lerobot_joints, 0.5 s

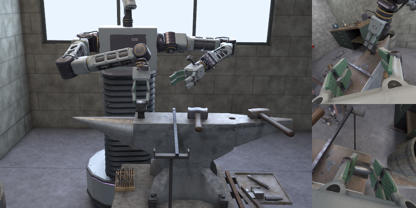R joints 75 14 -73 94 -139 96 76, 639 53 888, 57 -5 -82, -10 -99 -1, 45. L joints -48 86 40 127 129 -21 130, 545 244 942, 60 -73 -33, -77 -64 -1, 85. Torso joints 200. Camera 2102 -11 1310, -95 9 -29, 9 100 1
{"right_j1.pos": 74.8, "right_j2.pos": 13.6, "right_j3.pos": -73.1, "right_j4.pos": 93.8, "right_j5.pos": -139.1, "right_j6.pos": 96.3, "right_j7.pos": 75.9, "right_grip.pos": 41, "left_j1.pos": -47.7, "left_j2.pos": 86.3, "left_j3.pos": 40.3, "left_j4.pos": 126.8, "left_j5.pos": 129.2, "left_j6.pos": -21.2, "left_j7.pos": 130.3, "left_grip.pos": 76, "t1.pos": 200.2}

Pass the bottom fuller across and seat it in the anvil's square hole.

{"right_j1.pos": 73.7, "right_j2.pos": 13.9, "right_j3.pos": -74.0, "right_j4.pos": 93.9, "right_j5.pos": -140.2, "right_j6.pos": 95.0, "right_j7.pos": 76.5, "right_grip.pos": 32, "left_j1.pos": -47.7, "left_j2.pos": 86.2, "left_j3.pos": 40.3, "left_j4.pos": 126.8, "left_j5.pos": 129.3, "left_j6.pos": -21.3, "left_j7.pos": 130.3, "left_grip.pos": 76, "t1.pos": 200.3}
